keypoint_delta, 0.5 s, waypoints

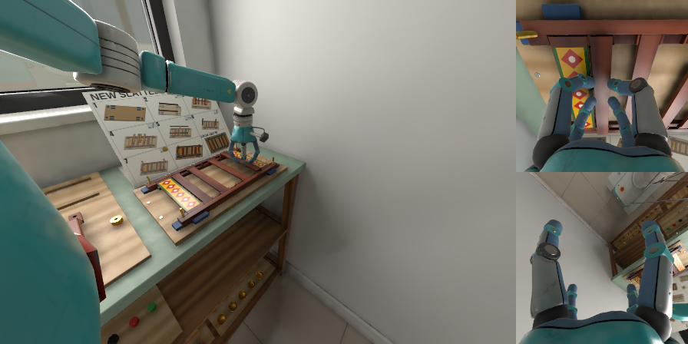R 291 -63 144, 0 100 0, -74 0 67, 126, tips 0 -73 123, 72 0 123, 0 72 123, -72 0 123. L -48 283 533, -2 100 0, 5 0 -100, 28, tips 0 19 122, 22 0 123, 0 -22 123, -22 0 123. Base. Head 42 32. Camera 331, 0 53 85, 100 0 0

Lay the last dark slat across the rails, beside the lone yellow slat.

R500500500 L500506499497500517499499487t500492496i486500494m500514494r513500494 B500500500
